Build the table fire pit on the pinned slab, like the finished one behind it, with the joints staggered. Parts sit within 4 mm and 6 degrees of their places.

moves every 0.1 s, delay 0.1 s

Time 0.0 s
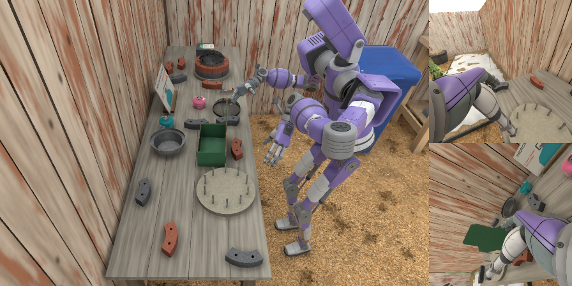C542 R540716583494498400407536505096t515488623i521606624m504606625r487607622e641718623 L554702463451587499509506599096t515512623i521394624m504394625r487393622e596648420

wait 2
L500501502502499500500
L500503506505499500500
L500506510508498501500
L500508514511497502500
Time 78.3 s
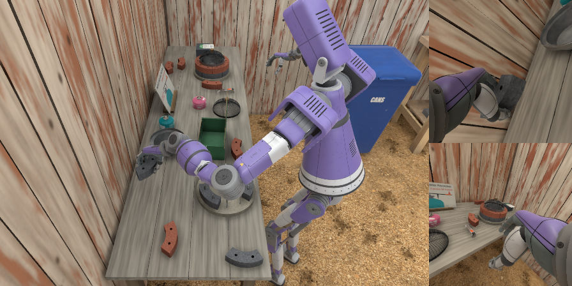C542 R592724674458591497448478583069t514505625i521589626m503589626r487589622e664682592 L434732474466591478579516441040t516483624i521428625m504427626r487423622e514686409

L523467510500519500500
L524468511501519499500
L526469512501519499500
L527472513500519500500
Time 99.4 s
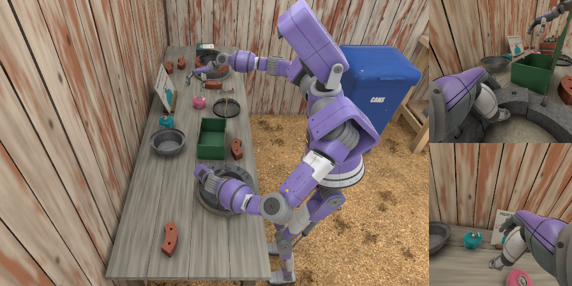C542 R475724619469591471407478531069t514505625i521589626m503589626r487589622e582682601 L495763488521582554578519440039t515483624i520428625m503429625r488432621e556708400

L500506500
L499503499
hold
L500501499
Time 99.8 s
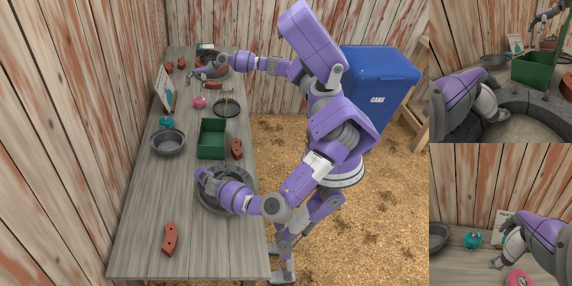C542 R475724619469591471407478531069t514505625i521589626m503589626r487589622e582682601 L495766488521582554578519440039t515483625i520428625m504429625r488432621e556709401

hold
hold
Le496496498
Le490489496
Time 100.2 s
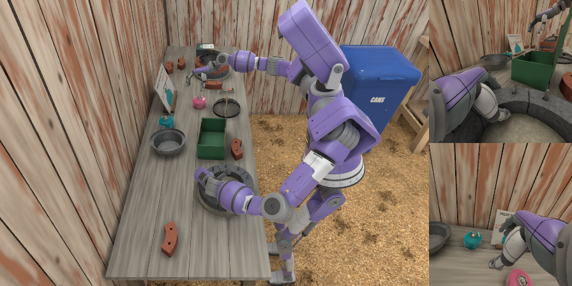C542 R475724619469591471407478531069t514505625i521589626m503589626r487589622e581682601 L495766488521582554578519440039t516483625i520428625m504429625r488432621e556708401

Le486484495
Le486483497
Le486484498
Le487485499
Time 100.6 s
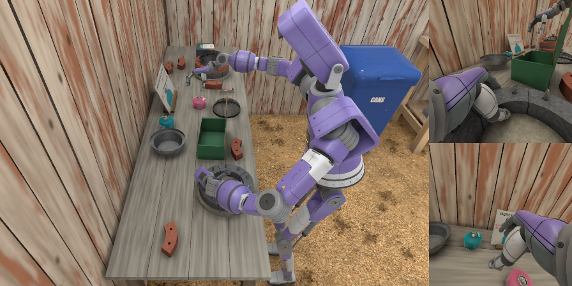C542 R475724619469591471407478531069t514505625i521589626m503589626r487589622e582682601 L495766488521582554578519440039t516483625i520428625m504430625r488432621e550702399

Le488487500
Lt502459486i500521494m501511497r500504499e490487501
L500501501t500480496i500510498m500506499r500502500e492491501
L500501501500500500500t500501500i499500500m499500500r501500500e496495501
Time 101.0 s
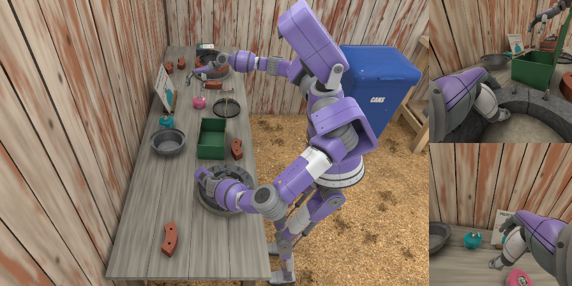C542 R475724619469591471407478531069t514505625i521589626m503589626r487589622e582682601 L495766488521582554578519440040t516483625i521428625m504429626r487432621e546697399

L500500500i500499500m500499500r500499500
L500499500t500501500i500498500m500498500r500498500
L500498501t500501500i500498500m500498500r500497500
L500495500t500502500i500497500m500497500r500496500
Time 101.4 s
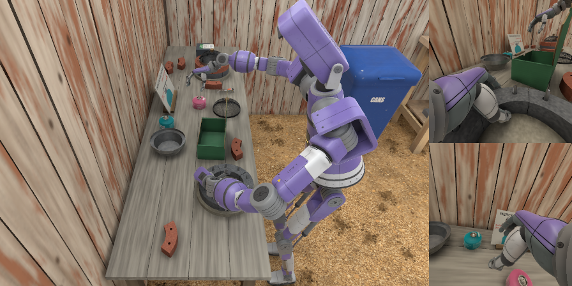C542 R475724619469591471407478531069t514505625i521589626m503589626r487589622e581682601 L495766488521582554578519440045t516486625i520425625m503427626r488430621e546696398

L500489500t500506499i500491500m500492499r500489500
L501482500t499509499i500486500m501487499r500486500
L508475496500498500500t499509500i500487500m501487500r500485500
L521470490500494500500t499505500i500494500r500490500
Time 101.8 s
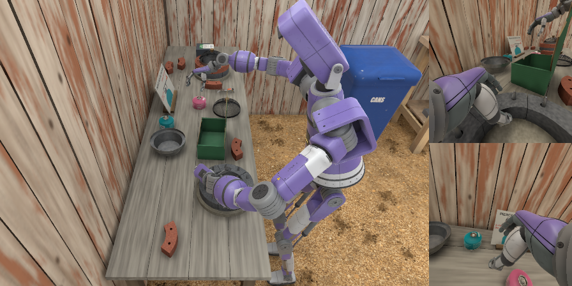C542 R475724619469591471407478531069t514505625i521589626m503589626r487589622e582682601 L496759487520582554579519441065t515494624i520412625m504415625r488416622e544689395

L534467489501491500500m500496500
L542468493502489500500e491443487
L546472500501487499500e493459495
L549477509500487499500
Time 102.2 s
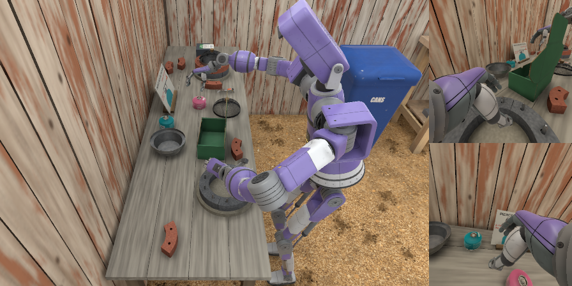C542 R475724619469591471407478531069t514505625i521589626m503589626r487589622e582682601 L513745485510580558587521456070t515496624i520411625m504411625r488411622e540667388

L550484519500487499500
L546490530500488500500
L540500539500488500500t500499500
L532507545501487501500e488549552
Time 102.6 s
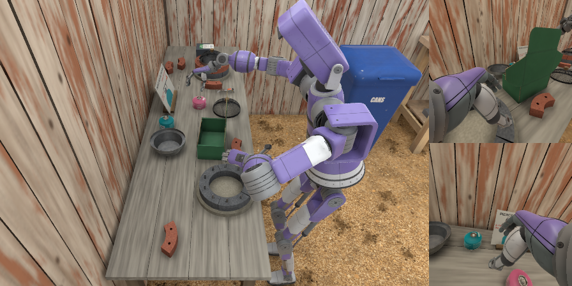C542 R475724618469591471407478531069t514505625i521589626m503589626r487589622e582682601 L532740496499580559594520474069t515496624i520411625m504411625r488411622e534671400

L523512549501487501500e505568548
L514517551501487501500e520575544
L505522551501486501500e527569545
L496524550501486501500e533559545
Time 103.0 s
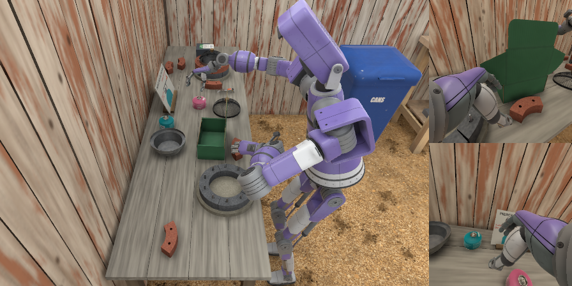C542 R475724618469591471407478530069t514505625i521589626m503589626r487589622e582682601 L538747518487580559597521493069t515495624i520411625m504411625r488411622e539700421

L490523543501487501500e536548539
L488520535501488501500e536538534
L489515524501490501500e529527526
L492510513500494501500e518515515
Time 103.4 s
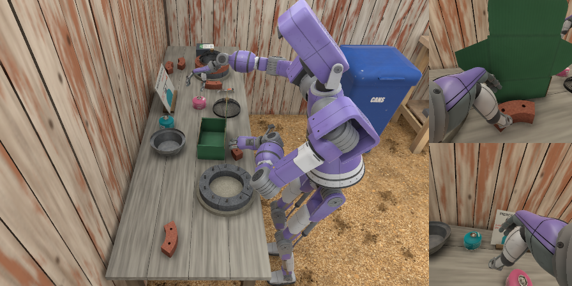C542 R475724619469591471407478531069t514505625i521589626m503589626r487589622e582682601 L534756533477579556597522510069t515495624i520411625m504411625r488411622e553716435

L495506506e509507507
hold
L499501500
hold
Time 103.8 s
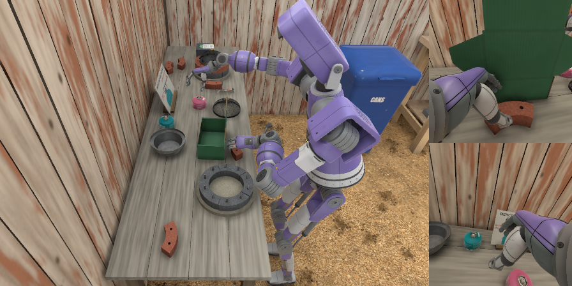C542 R475724619469591471407478531069t514505625i521589626m503589626r487589622e582682601 L533757535475579556597522512069t515495624i520411625m504411625r488411622e556718437

hold
L499501500t500498500m500501500r500501500
L498506503t500494500i501505500m500505500r500505500e508506501
L497512505e515510502
L497517506501500501500t500494500i500505500m500505500r500505500e518512503
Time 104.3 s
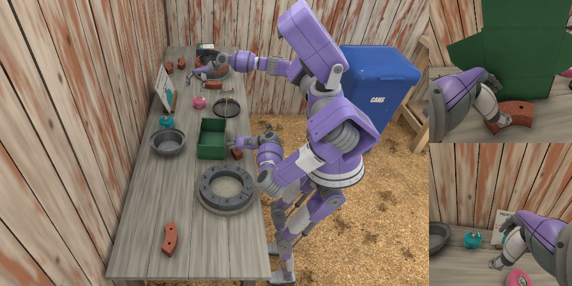C542 R475724619469591471407478531069t514505625i521589626m503589626r487589622e582682601 L532760536475579556597522512061t515491624i521415625m504415625r488415622e559720438

L497520506t500495500i500505500m500505500r500505500e519512504
L498521504t500496500i500505500m500505500r500505500e519512504
L499519503t500496500i500505500m500505500r500505500e518509503
L499514501t500496500i500505500m500505500r500505500e512506502
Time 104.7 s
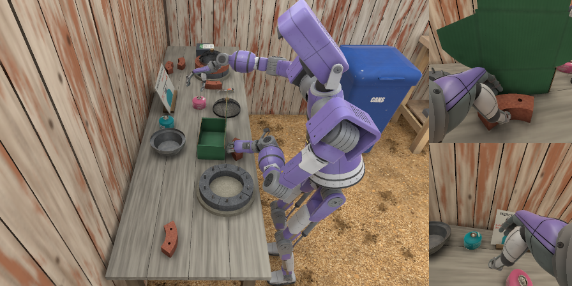C542 R475724619469591471407478531069t514505625i521589626m503589626r487589622e582682601 L531768538474579556597523512050t515486624i521420625m504421625r488420622e567725440

L499509500t500501500i500505500m500505500r500505500
Li500505500m500505500r500505500
L500502500i500505500m500505500r500505500
Li500505500m500505500r500505500
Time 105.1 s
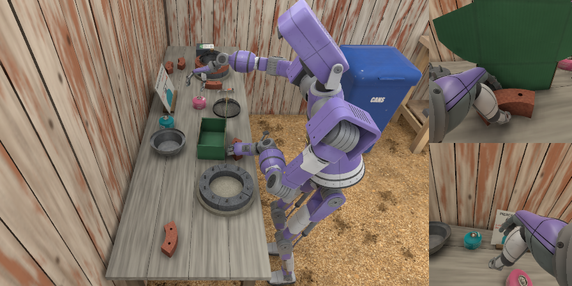C542 R475724619469591471407478531069t514505625i521589626m503589626r487589622e582682601 L530771538474578556597523512046t515487624i521426625m504427625r488426622e568726440

Li500501500m500505500r500505500
Lt500499500m499500500r500505500
Lt501483498i500509498m500504498
Lt502468493i499518496m500508497
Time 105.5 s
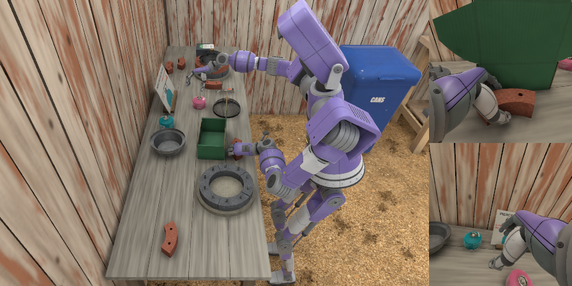C542 R475724619469591471407478531069t514505625i521589626m503589626r487589622e582682601 L530771538474578556597523512043t515486624i521427625m504428625r488431622e568726440

Lt503458487i499524493m501512496r500506498
Lt503460488r500507498
Lt503460487i499526492m501514496
L500499500
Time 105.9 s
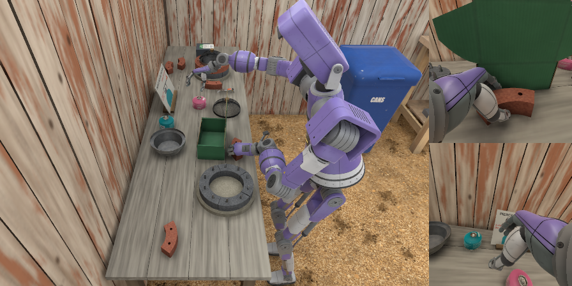C542 R475724619469591471407478531069t514505625i521589626m503589626r487589622e582682601 L531771538474578556597523512040t516483624i521428625m504429625r487432621e568726440

L500497500t502459486
L501495499
L506490498
L512485496
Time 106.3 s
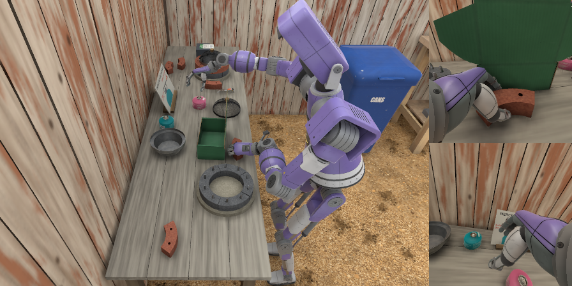C542 R475724619469591471407478531069t514505625i521589626m503589626r487589622e582682601 L532769538474579556597523512040t515484625i520429625m504430625r487433621e568726439

L518482493
L521479490
L519477485500503500500
L514475482500507500500e491495474
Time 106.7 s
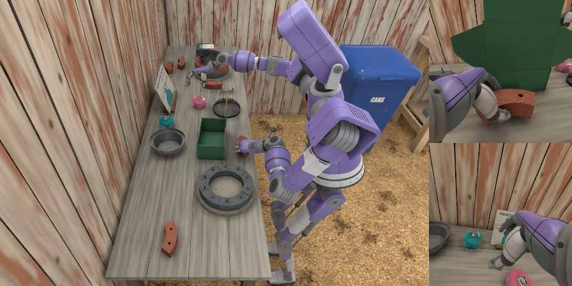C542 R475724619469591471407478531069t514505625i521589626m503589626r487589622e582682601 L540760532476579557597523509040t515485625i520429625m504431625r487433621e570727433

L509474478500512500500e482488465
L506473476501517500500
L504474474501519500500
L502475474500519500500
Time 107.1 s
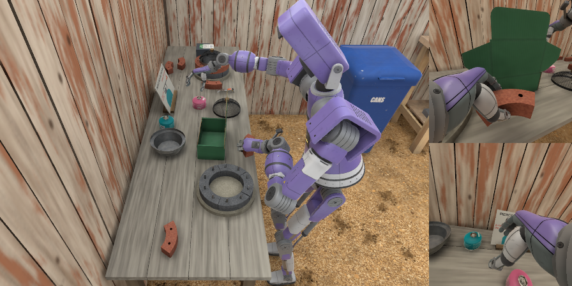C542 R475724619469591471407478531069t514505625i521589626m503589626r487589622e581682601 L544750524488579561597523489040t515485625i520429625m504431625r487433621e562720417

L499478471500519500500
L497481468501519500500e467450455
L494486465501519499500e458432460
L490490463500519499500t504457485i500523493m500511496e469430462
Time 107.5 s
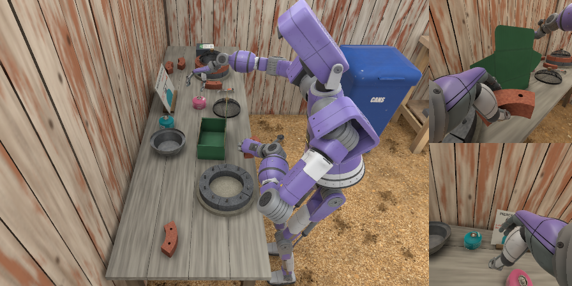C542 R475724619469591471407478530069t514505625i521589626m503589626r487589622e582682601 L544742510505578562590524463040t515485625i520429625m504431625r487433621e549700398

L488494462499519499500e487440463
L488496463500518499500e498449468
L485497464500518500500e501455474
L481497465500519500500e505464479
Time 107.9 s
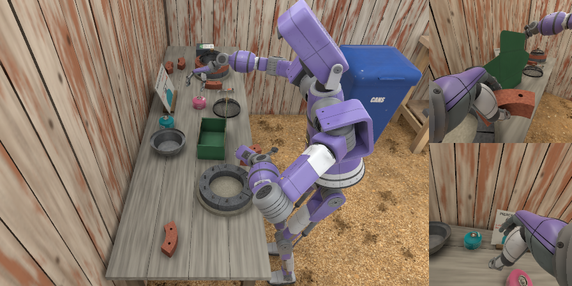C542 R475723619469591471407478531069t514505625i521589626m503589626r487589622e582682601 L539741495521578558576524440040t515484625i521429625m503431625r487433621e546678384

L477500468500519499500
L473500472500519500500e509495490
L469501478499519500500e505509498
L467502485499518499500e499517508
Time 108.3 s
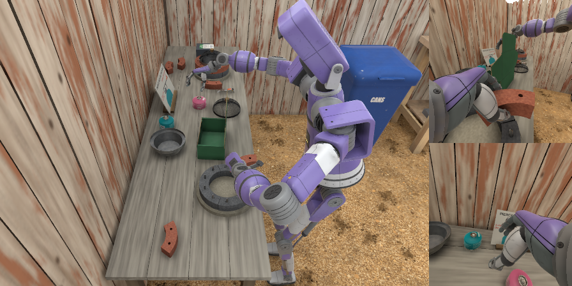C542 R475724619469591471407478531069t514505625i521589626m503589626r487589622e582682601 L528741482539579548554523419039t515484625i521429625m503431625r487433621e550675380

L464504492499515499500e492521517
L464503500500512500500e487520524
L468505510
L473504517500502500500
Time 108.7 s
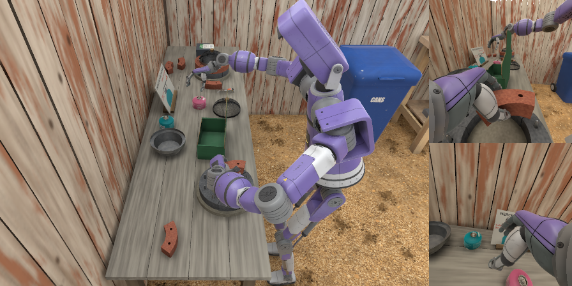C542 R475724619469591471407478531069t514505625i521589626m503589626r487589622e582682601 L513743483546578542542523412039t515484625i521429625m503431625r487433621e545683389

L479504522
L484504523e491512524
L488504521
L490504520
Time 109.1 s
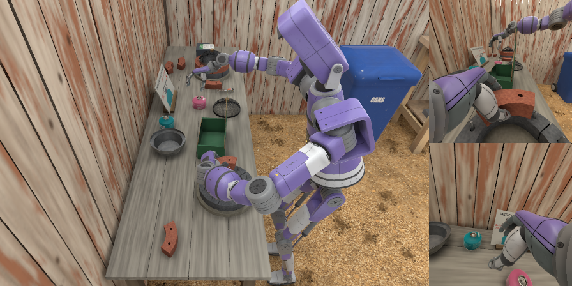C542 R475724619469591471407478531069t514505625i521589626m503589626r487589622e582682601 L506746492546578542541523412039t515484625i521429625m503431625r487433621e540688400

L492502514
L495501509
L498500504
hold
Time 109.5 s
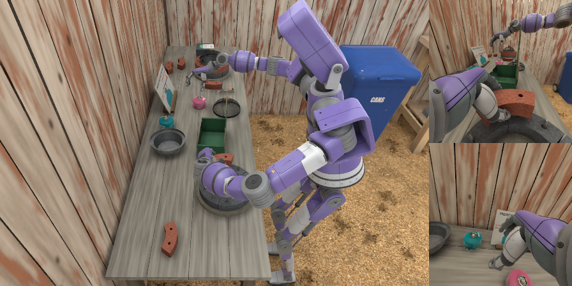C542 R475724619469591471407478531069t514505625i521589626m503589626r487589622e582682601 L505746496546578542541523412039t515484625i521429625m503431625r487433621e538689405

L500499500
hold
hold
L500502501499501497500
L501506503498502495500
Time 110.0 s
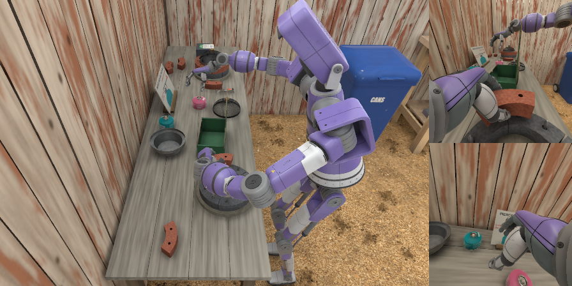C542 R475724619469591471407478531069t514505625i521589626m503589626r487589622e582682601 L505747496547578541541522411039t515484625i521429625m503431625r487433621e538690406

L501508503498502496500
L501508501
L500508500
L500508499
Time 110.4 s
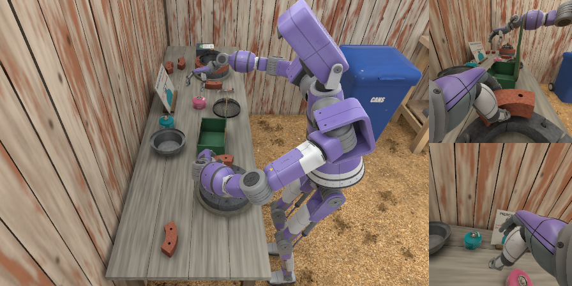C542 R475724619469591471407478531069t514505625i521589626m503589626r487589622e582682601 L505752496550577539540519410039t515484625i521429625m503431625r487433621e538692409

L500507500
L500508500
L500507500
L499505500
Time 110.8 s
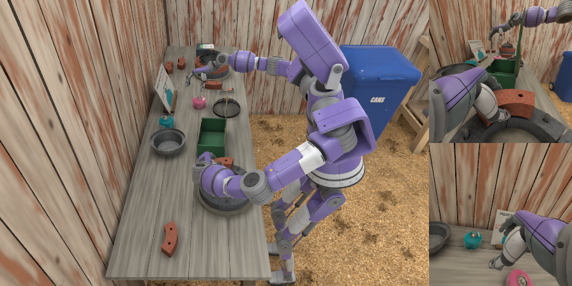C542 R475724619469591471407478531069t514505625i521589626m503589626r487589622e582682601 L505755496550577539540519410039t515484625i521429625m503431625r487433621e538694411

hold
L500501499m501510497r501505499
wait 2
L501501500t501477495i500512497m500506498r500503499
Lt499500500i500501500m500501500r499500500
L501500500t500501500i500499500m500499500r500499500
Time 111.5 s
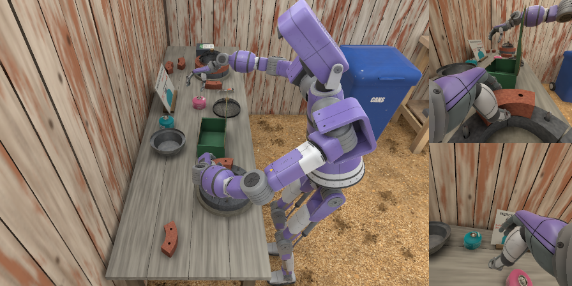C542 R475724619469591471407478531069t514505625i521589626m503589626r487589622e582682601 L505755497550577539540519411041t515485625i521428626m504430625r487433621e539694411

L501499500t500501500i500499500m500499500r500498500
L500497500t500501500i500498500m500498500r500498500
L500493500t500502500i500498500m500497500r500497500
L500486500t500505500i500492500m500492500r500489500e496489494
